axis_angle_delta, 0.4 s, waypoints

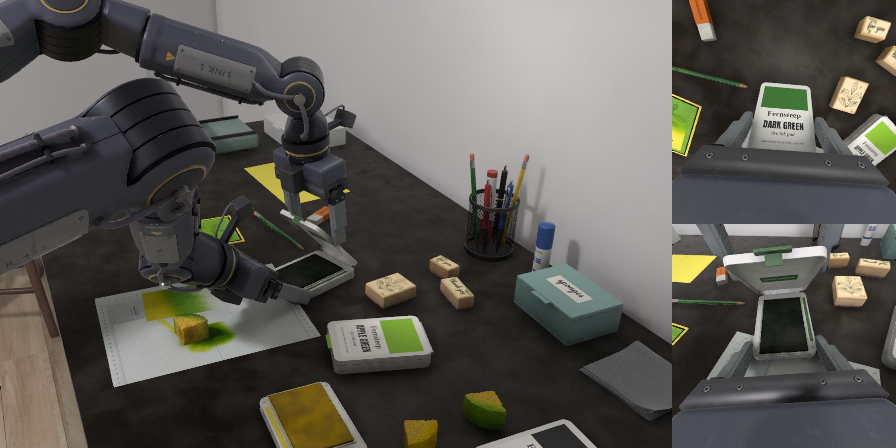R 607 159 18, 78 25 -57, 31 -95 0, 88. L 677 181 92, 12 4 -99, 29 -96 0, 89. Camera 275 -697 581, 40 80 -45, 90 -44 0

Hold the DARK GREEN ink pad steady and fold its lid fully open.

right position: -0.1 0.0 0.0; rotation: -0.21 0.16 -0.96 0.9; gripper: 8.4
left position: 3.6 1.2 1.0; rotation: 0.29 -0.95 0.11 4.6; gripper: 8.6
